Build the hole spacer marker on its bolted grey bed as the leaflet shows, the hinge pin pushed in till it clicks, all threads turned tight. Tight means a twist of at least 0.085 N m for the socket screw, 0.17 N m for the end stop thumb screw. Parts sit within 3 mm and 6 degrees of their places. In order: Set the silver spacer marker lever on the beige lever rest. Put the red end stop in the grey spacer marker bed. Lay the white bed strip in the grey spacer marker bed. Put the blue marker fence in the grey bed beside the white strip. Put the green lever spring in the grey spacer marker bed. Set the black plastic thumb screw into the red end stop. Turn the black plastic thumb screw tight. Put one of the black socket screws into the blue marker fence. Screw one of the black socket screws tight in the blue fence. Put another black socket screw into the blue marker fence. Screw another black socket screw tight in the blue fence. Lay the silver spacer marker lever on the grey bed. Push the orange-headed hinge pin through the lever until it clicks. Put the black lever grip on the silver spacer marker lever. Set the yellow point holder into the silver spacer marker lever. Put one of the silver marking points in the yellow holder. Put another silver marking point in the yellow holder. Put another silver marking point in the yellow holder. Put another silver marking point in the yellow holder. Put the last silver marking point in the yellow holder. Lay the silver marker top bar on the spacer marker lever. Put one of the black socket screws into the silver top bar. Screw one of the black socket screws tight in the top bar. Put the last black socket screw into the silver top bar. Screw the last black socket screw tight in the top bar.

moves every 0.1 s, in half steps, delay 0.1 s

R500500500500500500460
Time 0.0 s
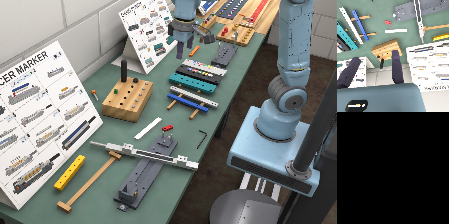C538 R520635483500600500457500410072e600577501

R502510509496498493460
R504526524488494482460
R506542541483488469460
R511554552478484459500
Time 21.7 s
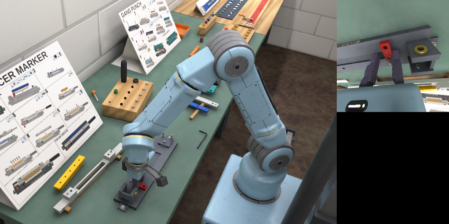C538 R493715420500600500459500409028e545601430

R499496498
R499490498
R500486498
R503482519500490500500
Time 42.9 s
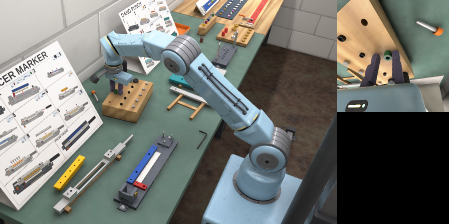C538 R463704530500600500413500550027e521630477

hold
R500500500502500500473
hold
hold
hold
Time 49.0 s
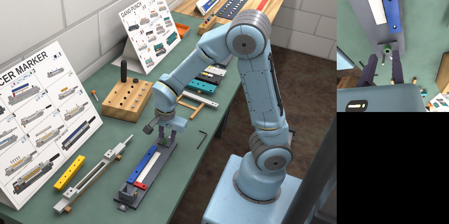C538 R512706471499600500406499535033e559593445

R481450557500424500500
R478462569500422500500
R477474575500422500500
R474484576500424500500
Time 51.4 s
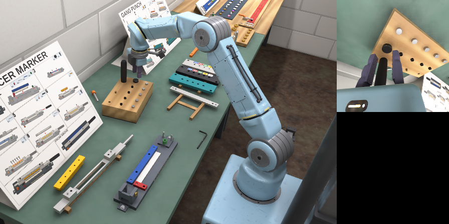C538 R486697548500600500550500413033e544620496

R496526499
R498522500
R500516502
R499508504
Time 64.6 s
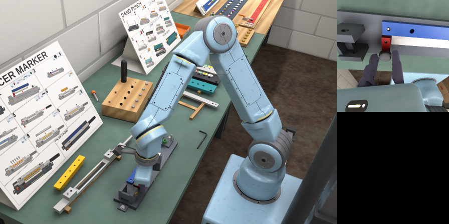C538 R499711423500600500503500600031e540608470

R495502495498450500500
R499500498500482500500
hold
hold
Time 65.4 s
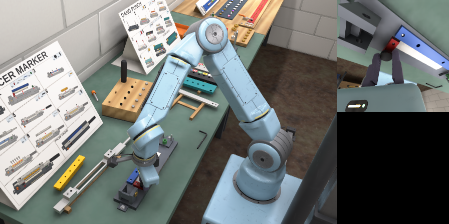C538 R497712422500600500464500593024e537612475

hold
hold
R499500504500504500500
R501500504500532500500
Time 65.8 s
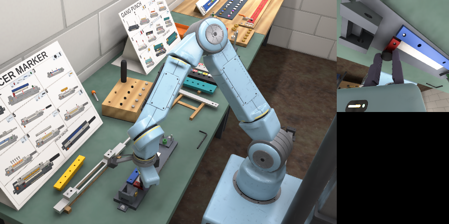C538 R498712422500600500464500593022e537612475

R505500503500564500500
R508500502500588500500e522468456
R508500500500602500500
R509500498500610500500
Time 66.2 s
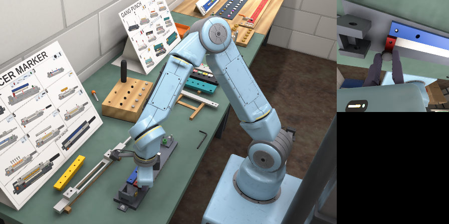C538 R499712422500600500504500600022e539608470

R509500496500610500500
R508500494500610500500
R506500493500608500500
R504500493500610500500
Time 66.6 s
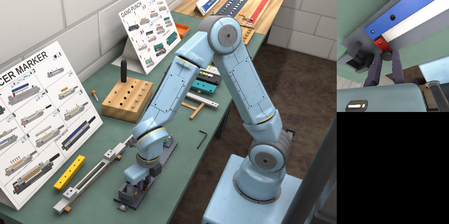C538 R501712421500600499576501565022e543603461

R502500490500614500500
R501500490500612500500
R499500489500614500500
R496500491500614500500
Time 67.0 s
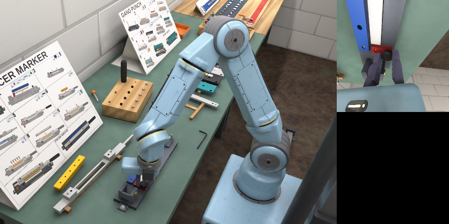C538 R501712419499600499599500487022e546600452

R494500492500612498500
R491500494500616498500
R489500495500616500500
R488500497500612500500
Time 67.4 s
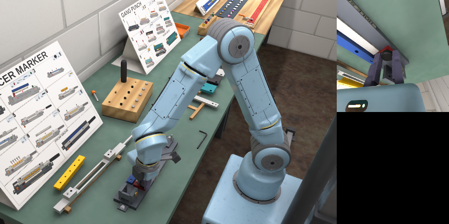C538 R500712417500600500554500416022e547599444

R488500499500616500500
R489500501500616500500
R489500503500612500500
R490500506500614500500
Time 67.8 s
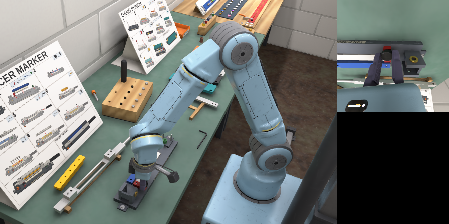C538 R498712416499600500472500404022e548599437

R492500508500612500500
R494500509500612500500
R495500511500614500500
R497500512500614500500
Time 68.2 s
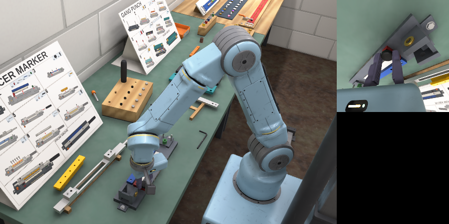C538 R496712418499600500409499459022e549599430

R499500510500614500500
R501500511500614500500
R504500509500614500500
R506500510500614500500e508500477
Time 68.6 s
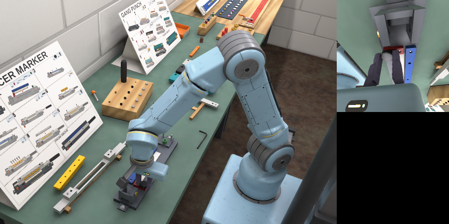C538 R496712420500600500409500542022e550599424

R509500506500612500500e510500478
R509500504500604500500
R507500504500590500500
R506500501500562500500
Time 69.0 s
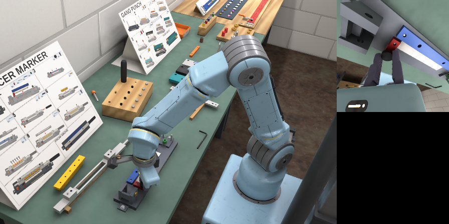C538 R498712422500600500470500596022e552599419

R502500500500526500500
hold
hold
R500500502500498500510
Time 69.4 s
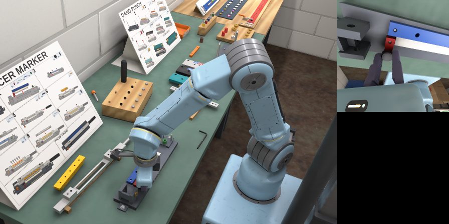C538 R498712422500600500499500600022e553600416

R500500502500498500508
hold
R500500498
R500500500
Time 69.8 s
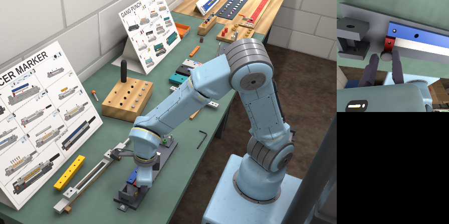C538 R498712422499600500498500600030e553600416

R499500504
R499500506500492500500
R495502503500464500500
R492500500500432500500
R488500497500406500500
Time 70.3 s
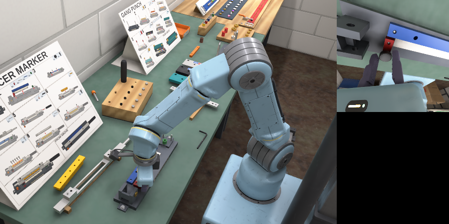C538 R498712423499600500487500599030e552600418

R487500493500392500500
R488500491500386500500
R492500490500388500500
R495500486500386500500
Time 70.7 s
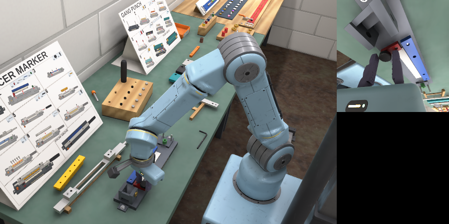C538 R495712421499600500421499561030e550599424

R496500484500386500500
R498500485500386500500
R503500486500388500500
R507500487500386500500
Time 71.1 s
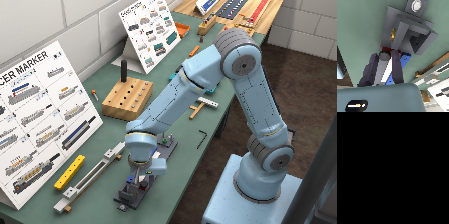C538 R495712418499600500402499480030e548599429

R509500490500388500500
R511500490500388500500
R512500493500386500500
R514500495500388500500
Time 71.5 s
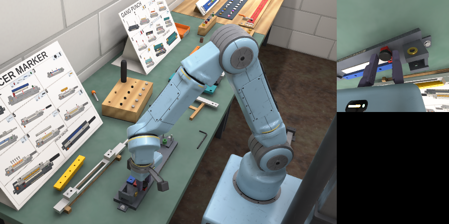C538 R496712416499600500452499412030e547599435

R515500500500388500500
R516500502502388500500
R515500506502388500500
R513500507500386500500
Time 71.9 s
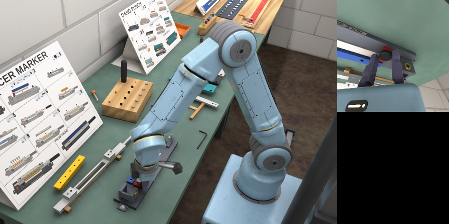C538 R500712416499600500534500406030e547599441

R510500511500386500500
R507500514500384500500
R505500514500386500500
R502500515500388500500
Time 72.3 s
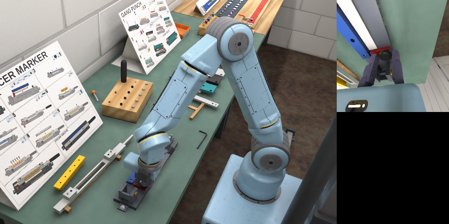C538 R502712418499600500594501465030e547599449

R500500515500392500500
R497502514500394500500
R493500513500390500500
R489500510500392500500
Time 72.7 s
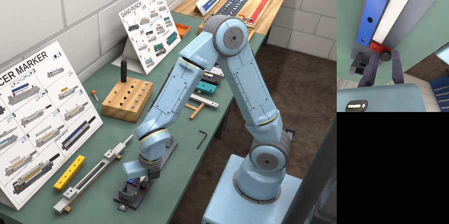C538 R502712421499600500589501546030e545601457

R487500509500392500500
R488500507500392498500
R489500503500394498500e477530548
R488502499500398500500e473538557
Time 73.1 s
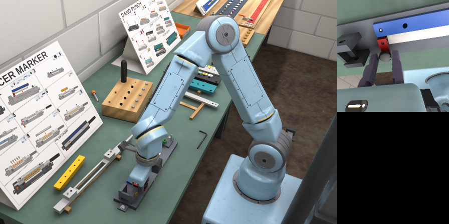C538 R499712423500600500528500596030e542605466

R488502497500412500500e476534543
R493500496500444500500
R497500497500476500500
R500500500
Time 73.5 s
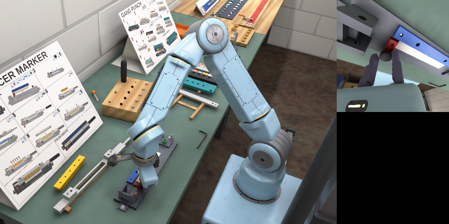C538 R497712422500600500466500594030e537612475

hold
hold
hold
R500500500500500500470
hold
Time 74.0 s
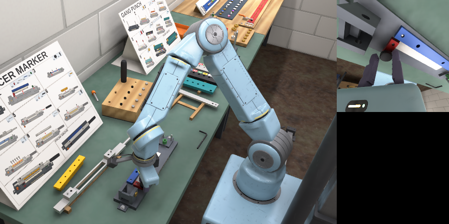C538 R497712422500600500464500593030e537612475

hold
hold
hold
hold
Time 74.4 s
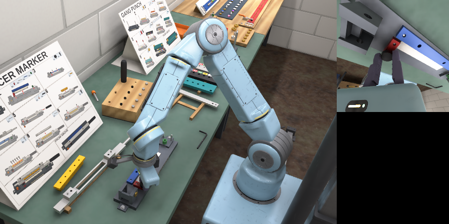C538 R497712422500600500463500593023e537612474

R499500504500512500500
R503500503500542500500
R506500501500570500500e514476471
R508500500500592500500e522466454
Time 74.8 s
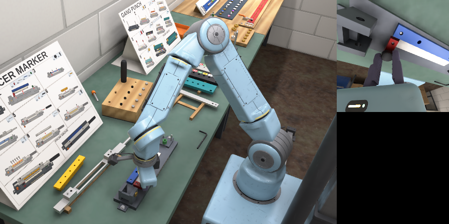C538 R498712422500600500483500599022e538611473

R508500500500606500500e523468452
R509500498500608500500
R507500496500608500500
R506500493500608500500
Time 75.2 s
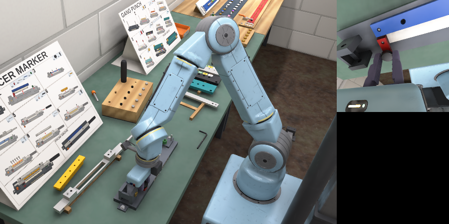C538 R500712421500600500557500582022e542605464

R504500491500610500500
R502500490502610500500
R501500490502612500500
R499500489500614500500
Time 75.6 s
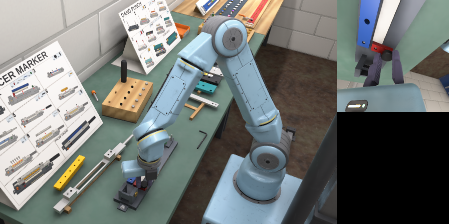C538 R501712420500600500599500513022e545601455

R496500491500614500500
R494500490500614500500
R492500492500614500500
R489500493500616500500
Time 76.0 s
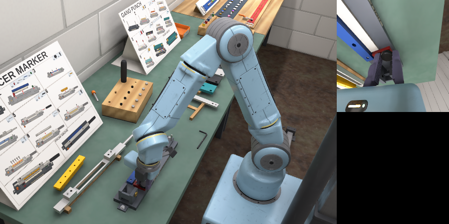C538 R501712417499600499574500433022e547599447

R489500495500612498500
R488500497500614498500
R487500501500612500500
R489500503500614500500
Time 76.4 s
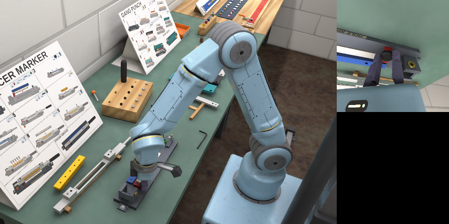C538 R498712416500600500497500400022e547599439

R488500505500612500500
R490500508500614500500
R492500508500616500500
R493500511500614500500
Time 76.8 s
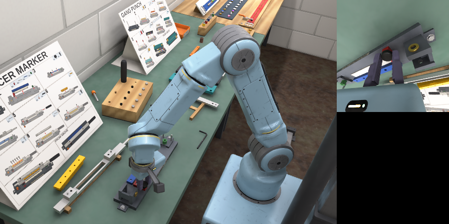C538 R496712418499600500416499445022e548599431

R495500511500614500500
R499500512500612500500
R501500513500614500500
R503500511500614500500e505500479
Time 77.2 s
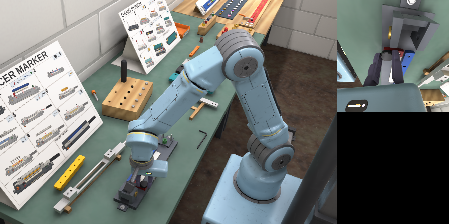C538 R496712420499600500404499527022e550599425

R506500510500614500500
R506500508500612500500
R509500506500612500500
R509500504500602500500
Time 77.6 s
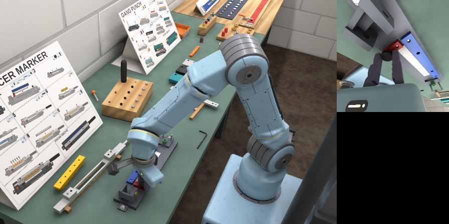C538 R497712422499600500448500586022e551599421

R508500502500584500500
R504500501500552500500
R502498500500518500500
hold
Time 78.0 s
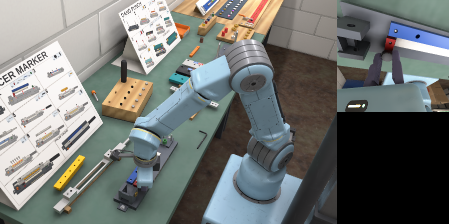C538 R498712422499600500497500600022e553600415

hold
R500498500500500500510
R500498500500500500508
R500500500
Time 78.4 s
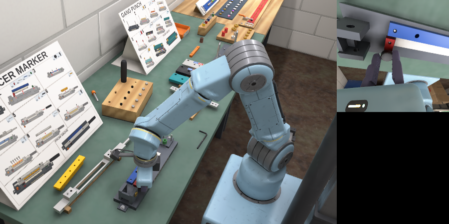C538 R498712422499600500498500600031e553600415

hold
hold
R501500504
R499500506500484500500
R493500504500452500500
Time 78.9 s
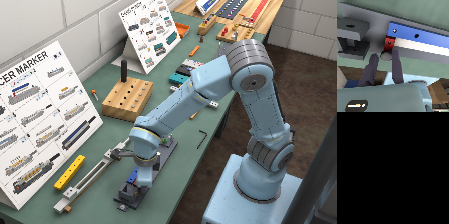C538 R498712422499600500498500600031e553600415

R490500499500422500500
R489500495500400500500
R487500493500390500500
R488500491500388500500
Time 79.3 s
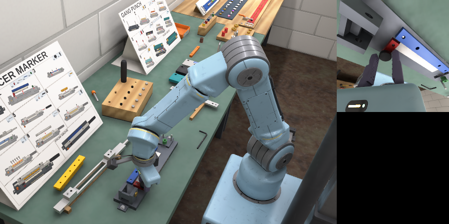C538 R497712422499600500447499585031e551599420

R491500487500388498500
R495500486500386498500
R498500485500388500500
R502500486500386500500
